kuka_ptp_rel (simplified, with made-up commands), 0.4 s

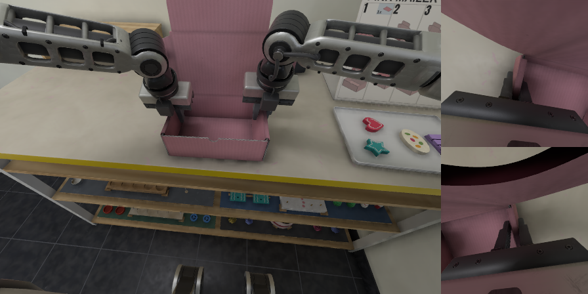R joints 90 26 -89 96 -103 85 -109, 497 -67 55, 26 1 -97, 0 -100 -2, 17. L joints 107 39 -116 106 81 -65 69, 495 160 32, 31 -1 -95, 0 -100 1, 9. Torso joints 348. Base. Head 5 50. Camera 116 7 366, 64 6 -77, 9 -100 0

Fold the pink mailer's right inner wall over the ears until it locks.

R: PTP_REL {A1 -1.83, A2 -0.21, A3 -1.55, A4 1.14, A5 -3.76, A6 -2.52, A7 2.02}
R: GRIP(27.3)
L: GRIP(0.0)
